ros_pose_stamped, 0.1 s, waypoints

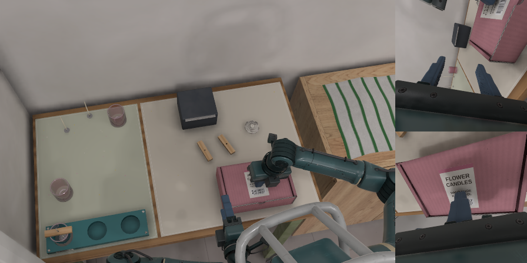R 432 -84 91, 1 17 -99, -1 -99 -17, 0. L 365 39 138, 97 -2 -26, -26 1 -97, 60. Base. Camera -2 217 1353, 45 -11 -89, -19 -98 2
right_pose: {position: {x: 0.4317, y: -0.0838, z: 0.0913}, orientation: {x: -0.996, y: 0.003, z: -0.007, w: 0.084}}
right_gripper: {position: 0.0000}
left_pose: {position: {x: 0.3647, y: 0.0386, z: 0.1379}, orientation: {x: -0.554, y: 0.568, z: -0.432, w: 0.429}}
left_gripper: {position: 0.0600}
base: {forward: 0.0000, left: 0.0000, turn_left: 0.000}

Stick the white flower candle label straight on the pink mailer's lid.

right_pose: {position: {x: 0.4298, y: -0.0835, z: 0.0813}, orientation: {x: -0.996, y: 0.003, z: -0.005, w: 0.084}}
right_gripper: {position: 0.0002}
left_pose: {position: {x: 0.3649, y: 0.0379, z: 0.1369}, orientation: {x: -0.555, y: 0.569, z: -0.429, w: 0.429}}
